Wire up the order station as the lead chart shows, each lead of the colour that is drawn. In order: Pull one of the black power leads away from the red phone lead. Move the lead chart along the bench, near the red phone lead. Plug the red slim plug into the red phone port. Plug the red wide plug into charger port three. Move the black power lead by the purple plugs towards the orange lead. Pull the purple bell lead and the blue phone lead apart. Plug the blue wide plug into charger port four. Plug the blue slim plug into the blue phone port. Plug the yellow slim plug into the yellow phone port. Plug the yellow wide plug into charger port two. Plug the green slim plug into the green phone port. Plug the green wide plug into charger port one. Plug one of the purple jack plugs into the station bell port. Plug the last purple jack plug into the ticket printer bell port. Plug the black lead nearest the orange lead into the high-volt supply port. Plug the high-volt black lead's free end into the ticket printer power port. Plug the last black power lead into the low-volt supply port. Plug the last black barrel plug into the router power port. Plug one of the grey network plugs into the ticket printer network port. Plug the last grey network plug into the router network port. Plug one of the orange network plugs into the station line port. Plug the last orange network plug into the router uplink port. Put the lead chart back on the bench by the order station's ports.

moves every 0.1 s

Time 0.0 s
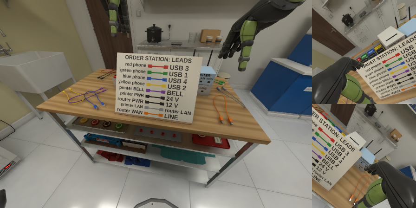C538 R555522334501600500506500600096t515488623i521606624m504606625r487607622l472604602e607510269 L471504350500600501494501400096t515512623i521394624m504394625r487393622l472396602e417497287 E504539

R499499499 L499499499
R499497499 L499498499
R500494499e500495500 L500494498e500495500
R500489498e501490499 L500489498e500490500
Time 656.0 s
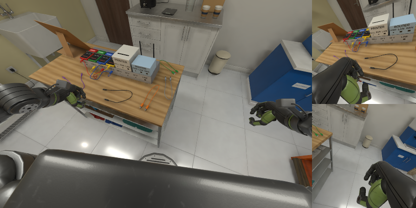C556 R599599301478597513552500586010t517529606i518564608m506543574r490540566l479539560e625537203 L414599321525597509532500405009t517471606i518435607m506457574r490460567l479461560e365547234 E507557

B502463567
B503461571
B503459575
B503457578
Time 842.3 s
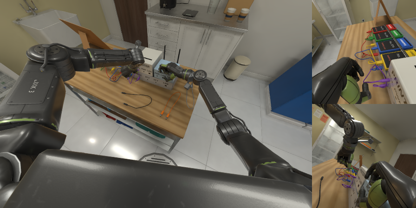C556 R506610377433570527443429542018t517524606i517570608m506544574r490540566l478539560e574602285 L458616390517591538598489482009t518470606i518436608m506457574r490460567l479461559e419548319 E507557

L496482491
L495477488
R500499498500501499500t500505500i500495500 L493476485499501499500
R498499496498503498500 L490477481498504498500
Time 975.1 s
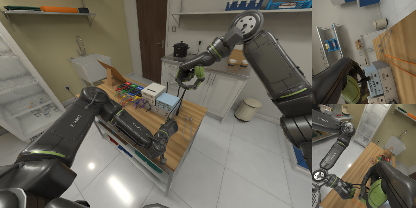C538 R528552336491598485413499550000t517536607i520548608m506545563r490543556l478542551e590548288 L513615351480544587405511472000t517465606i519446608m507455563r490459557l478459552e439557326 E516539

R533525487501497502500t502516491i503486489 L494490500489500496500
R529529489501497502500t503518489i504485487 L493489501488500495500m500500499r500499499
R527533490501497502500t502517490i503485488 L492490501486500495500
R526533490501497503500t502513493i503489492m500501499r500501499 L492487501486500494500
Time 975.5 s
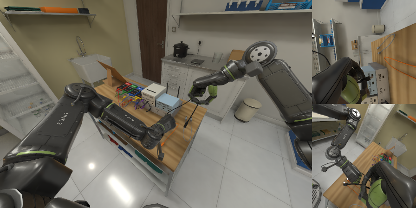C538 R541566332488598487411495546000t517536607i520548608m506545563r490543556l478542551e602561280 L510613351484562577406513470000t517464606i519446608m507455563r490458556l478458551e429552325 E516539

R524535491501497503500t501511494i502490493 L492486500485500494500
R521537494502497503500 L492486501485500495500
R514539500502497505500 L492485502485500495500
R507541505502497506500i502490492m500500501 L492484503485500494500
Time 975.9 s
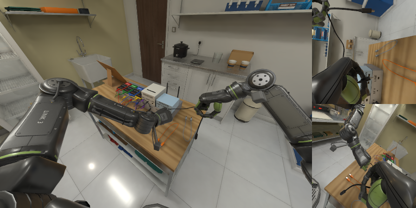C538 R548583331482598489410488541000t517536607i520548608m506546562r490543555l478542550e608573271 L507607351489578561407513467000t517464606i519446608m507455562r490458556l478458551e419546322 E516539

R499542510503497506500 L493483504485500494500
R494541512503497506500 L493482504485500494500
R491539514503497506500e491521500 L493480504486500494500e487480489
R489536515503498506500 L494479504486500495500
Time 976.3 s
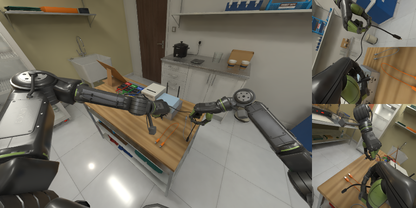C538 R545601337473596491409478536000t517536607i520549608m506546563r490543555l478542550e606583269 L505599353497590543408514464000t517464606i519446608m507455562r490458556l478458551e411537316 E516539

R488530515503499506500t502513493i503489491 L495479504487500495500
R486524516503499505500t501512494i502489492 L497479505488500495500
R484521517502500505500i502490492 L497481505489500496500
R483518518502500505500 L497481504490500496500
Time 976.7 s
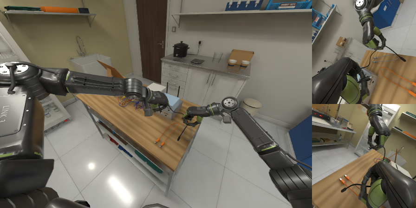C538 R539611345465594494411470534000t517536607i520549608m506546563r490543555l478542550e599589272 L503591355503596527409514462000t517464606i519446608m507455562r490458556l478458551e408531313 E516539

R482516517502500504500 L498482503491500497500
R482514517502500504500 L499482502493501498500
R485511514502501503500t502511494 L500483502494501498500
R490507510502501503500 L500486502495499498500e503496500
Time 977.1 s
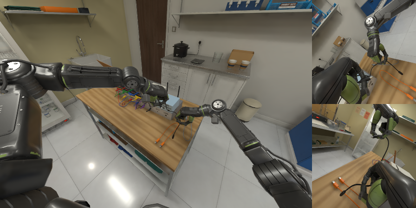C538 R532617352460592496413464533000t517536607i520549608m506546563r490543555l478542550e591592277 L503584356507598517409514461000t517464606i519446608m507455562r490458556l478458551e407529311 E516539

R495503504 L500491501497494498500
Rt502512493i503489491 L500494500499488498500
R501499498t501511494i502489492 L500495500498482498500
L499494501497477497500
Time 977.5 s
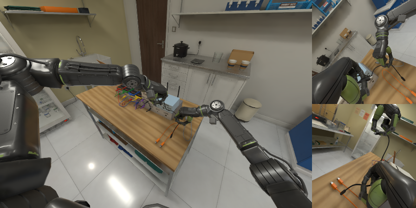C538 R531618353459591497413463533000t517536607i520549608m506546563r490543555l478542550e589593277 L503581357508599514420515442000t517464606i519446608m507455562r490458556l478458551e408525311 E516539

Rt502511494 L499494502498474496500
L499495502498472496500
L498495503497471496500e513490503
L498496503497472496500e516491504
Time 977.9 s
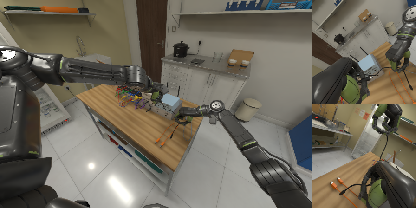C538 R531618353459591497413463533000t517536607i520549608m506546563r490543555l478542550e589593277 L502580359508599513451516414000t517464606i519446608m507455562r490458556l478458551e411522311 E516539

R500499500501501501500 L498498502498472496500e517492505
R500499502501502502500 L497499501498471496500
R500498502501503502500 L496500502498471496500
R500499502502503503500 L496502503497472496500e523495506
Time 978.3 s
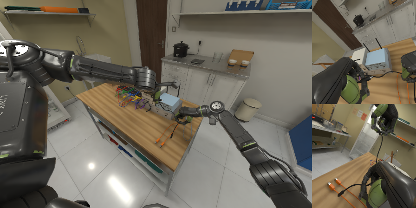C538 R530618354457590499415460535000t517536607i520549608m506546563r490543555l478542550e589593277 L500580360509599513493514401000t517464606i519446608m507455562r490458556l478458551e418519313 E516539

R500499504502504504500 L496505504497472496500e523496506
R500499505502505504500 L495506505497472495500e521500507
R499499505503505505500 L493509506497473493500e517504507
R499499505503505505500 L493510508498475493500
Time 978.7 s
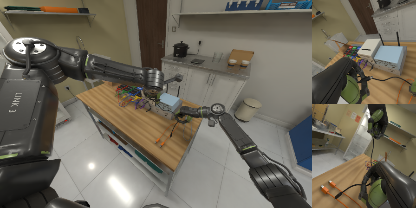C538 R530618357451587506421453540000t517536607i520549608m506546563r490543555l478542550e588596275 L498584363513598513534508406000t517464606i519446608m507455562r490458556l478458551e426518316 E516539

R499499503502503503500 L495507505499484496500
hold
hold
hold
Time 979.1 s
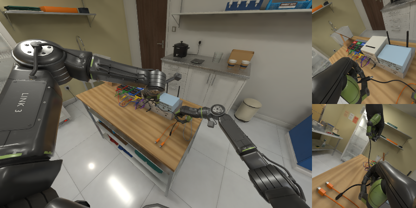C538 R530618358450586508423451540000t517536607i520549608m506546563r490543555l478542550e588597274 L497585364514598514543507410000t517464606i519446608m507455562r490458556l478458551e428520317 E516539

hold
hold
hold
hold
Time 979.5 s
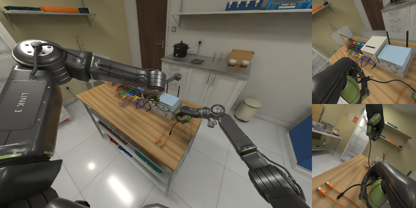C538 R530618358450586508423451540000t517536607i520549608m506546563r490543555l478542550e588597274 L497585364514598514543507410000t517464606i519446608m507455562r490458556l478458551e428519317 E516539

hold
R500498499
hold
R500499500500501501500 L498502501500496498500
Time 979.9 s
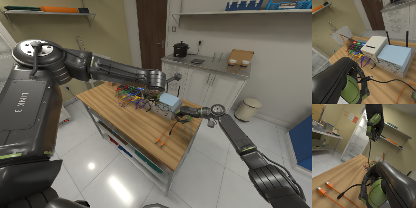C538 R530618358450586508423451540000t517536607i520549608m506546563r490543555l478542550e588597275 L497585364514598514543506410000t517464606i519446608m507455562r490458556l478458551e428519317 E516539

R499499504502504503500 L494510508499486493500
R499499508503506505500 L490519514498478489500
R499499510503507506500 L488527517498475487500
R498499510503507506500 L488533518498476488500e503522509
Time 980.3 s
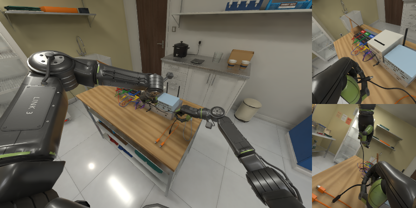C538 R529618362444582516430444545000t517536607i520549608m506546563r490543555l478542550e587599273 L493595371525595517570495428000t517464606i519446608m507455562r490458556l478458551e428526320 E516539

R497500509504507505500 L488540519499481490500e504524509
R498499509504506504500 L489543518500486492500e505527509
R499499509503506504500 L489545517500489494500
R499499508502506504500 L492542514500492496500
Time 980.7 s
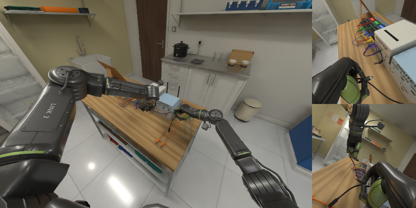C538 R528618367441577525439437548000t517536607i520549608m506546563r490543555l478542550e584602272 L489614380532592522582485444000t517464606i519446608m507455562r490458556l478458551e430537323 E516539

R498499507502505503500 L495536511500495497500
R498499506502504502500 L497530509500497498500
R499499504502503502500 L498528508500498499500e512516504
R499499503502502502500 L500527507e510519503
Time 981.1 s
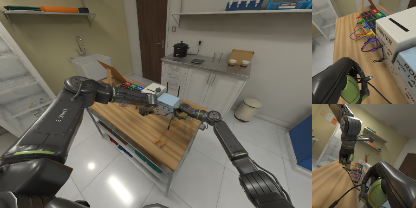C538 R527618370440574530443434549000t517536607i520549608m506546563r490543555l478542550e582604272 L488628384533592523584483448000t517464606i519446608m507455562r490458556l478458551e433546325 E516539

R500498502 L501527506e507527503
R500498501500501500500 L500527505500499500500e506528501
R500498500500501500500 L501527505e511523501
L501525505501500500500e513518501
